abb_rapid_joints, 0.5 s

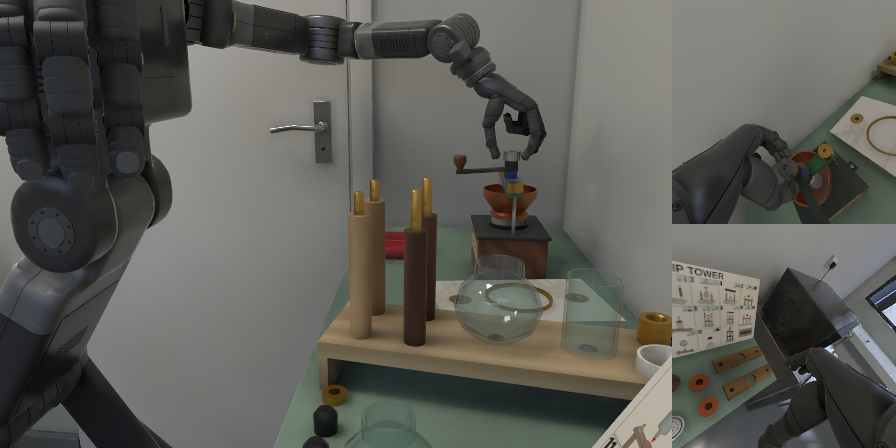R joints 118 102 -98 132 -120 105 -101, 288 -500 349, 0 0 -100, 50 -87 0, 96, tips 15 -12 123, 21 106 124, 4 106 125, -13 107 122, -28 104 102. L joints 78 52 -81 87 63 -56 34, 586 280 226, 0 -1 -100, -99 13 0, 34, tips 15 -22 124, 24 -71 125, 6 -72 126, -10 -40 66, -22 -39 60. Torso joints 373. Base. Camera 440 -759 377, -15 95 -26, 99 15 -3
T_ROB_R: MoveAbsJ [117.7,102.5,-97.9,131.6,-119.8,104.8,-100.5], vmax, fine, tool0;
T_ROB_R: g_MoveTo 96.0;
T_ROB_R: Set_thumb [15.0,-12.0,123.1];
T_ROB_R: Set_index [21.1,105.6,124.2];
T_ROB_R: Set_middle [4.0,106.3,125.3];
T_ROB_R: Set_ring [-12.5,106.7,121.6];
T_ROB_R: Set_little [-28.1,104.4,102.2];
T_ROB_L: MoveAbsJ [77.7,51.7,-81.2,87.4,62.8,-56.3,34.3], vmax, fine, tool0;
T_ROB_L: g_MoveTo 34.4;
T_ROB_L: Set_thumb [15.2,-22.3,124.2];
T_ROB_L: Set_index [24.0,-71.2,125.1];
T_ROB_L: Set_middle [5.8,-72.2,125.6];
T_ROB_L: Set_ring [-10.0,-40.2,65.8];
T_ROB_L: Set_little [-21.7,-38.9,59.7];
Set_torso [372.9];
Set_base [0.0,0.0,0.0];

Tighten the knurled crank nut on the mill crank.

T_ROB_R: MoveAbsJ [117.7,102.5,-97.8,131.5,-119.7,104.9,-100.5], vmax, fine, tool0;
T_ROB_L: MoveAbsJ [78.9,36.0,-81.8,80.8,43.8,-95.4,96.9], vmax, fine, tool0;
T_ROB_L: g_MoveTo 34.8;
T_ROB_L: Set_thumb [15.2,-22.2,124.2];
T_ROB_L: Set_index [24.1,-71.1,125.1];
T_ROB_L: Set_middle [5.8,-72.3,125.6];
T_ROB_L: Set_ring [-10.0,-40.3,65.5];
T_ROB_L: Set_little [-21.5,-38.9,59.8];
